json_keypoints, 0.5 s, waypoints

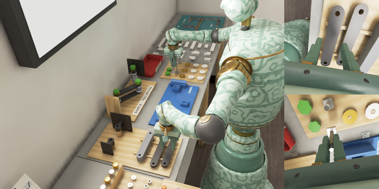R 498 -275 96, 0 0 -100, -100 -3 0, 9. L 295 391 75, 0 0 -100, 100 5 0, 40. Base. Camera -27 1202 1018, 38 -71 -59, -91 -41 -8
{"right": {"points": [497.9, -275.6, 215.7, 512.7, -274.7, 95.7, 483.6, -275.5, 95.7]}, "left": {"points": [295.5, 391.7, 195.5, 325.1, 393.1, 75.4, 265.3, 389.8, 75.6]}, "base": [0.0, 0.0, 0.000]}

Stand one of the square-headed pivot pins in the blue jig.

{"right": {"points": [458.0, -79.2, 246.1, 467.6, -78.3, 126.1, 447.6, -79.5, 126.2]}, "left": {"points": [295.4, 392.1, 195.3, 325.0, 393.4, 75.3, 265.3, 390.1, 75.4]}, "base": [0.1, 0.0, 0.000]}
